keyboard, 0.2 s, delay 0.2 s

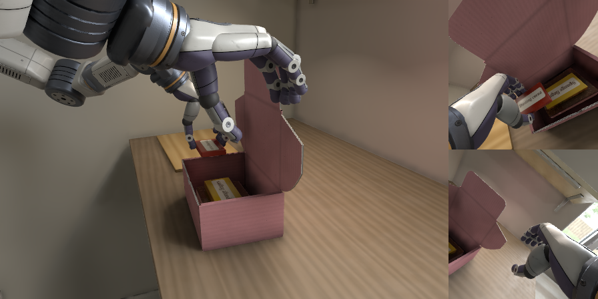R 34 92 390, 40 88 25, 74 -47 47, 60, tips 15 9 124, 21 84 126, 4 84 125, -12 85 122, -27 87 109. L -44 226 696, 0 100 0, -97 0 -25, 49, tips 15 -13 124, 21 -77 125, 4 -77 125, -13 -76 122, -28 -73 109. Base. Camera 1181, -1 33 94, 100 4 0

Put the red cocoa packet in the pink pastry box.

L> d6 f26 s13 x15 thumb -1 1 0 index 0 -1 1
